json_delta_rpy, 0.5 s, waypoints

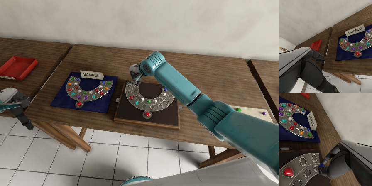R 578 -95 73, 1 0 -100, 94 34 1, 3, tips 15 33 124, 16 59 126, 7 44 72. L 412 302 199, 2 1 -100, -94 -34 -2, 96, tips 15 12 123, 21 -106 124, 4 -106 125. Base. Head -12 53. Camera 122 -15 593, 59 -13 -80, -21 -98 0

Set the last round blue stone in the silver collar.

{"right": {"position": {"x": 0.6, "y": 0.9, "z": -4.3}, "rotation": {"roll": 0.3, "pitch": -0.2, "yaw": 0.1}, "grip": 0.00, "thumb": {"thumb_x": 0.2, "thumb_y": 2.3, "thumb_z": -0.6}, "index": {"index_x": -0.1, "index_y": -2.6, "index_z": -1.2}, "middle": {"middle_x": 0.0, "middle_y": -0.1, "middle_z": 0.3}}, "left": {"position": {"x": 0.1, "y": 0.1, "z": 0.5}}}
